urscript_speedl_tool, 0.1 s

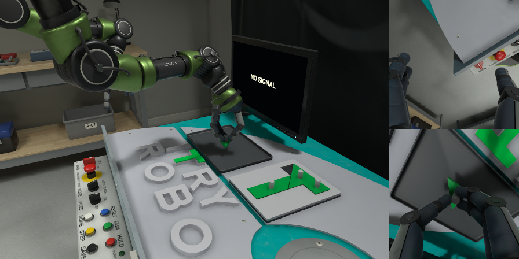R 81 397 798, 0 100 0, -91 0 41, 4, tips 0 -11 144, 12 9 146, -12 10 146. L -293 325 999, 0 100 0, -32 0 -95, 126, tips 0 75 145, 12 -74 147, -12 -74 147. Camera 459, -2 42 91, 100 5 0

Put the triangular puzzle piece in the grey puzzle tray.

speedl(in_tool([-0.021, 0.121, 0.010, 0.00, 0.00, 0.00]), a=5) # right
rq_move(253) # right
set_thumb([0.000, 0.000, 0.000]) # right
set_index([0.000, 0.000, 0.000]) # right
set_middle([0.000, 0.000, 0.000]) # right
speedl(in_tool([0.000, 0.000, 0.000, 0.00, 0.00, 0.00]), a=5) # left
rq_move(0) # left
set_thumb([0.000, 0.000, 0.000]) # left
set_index([0.000, 0.000, 0.000]) # left
set_middle([0.000, 0.000, 0.000]) # left
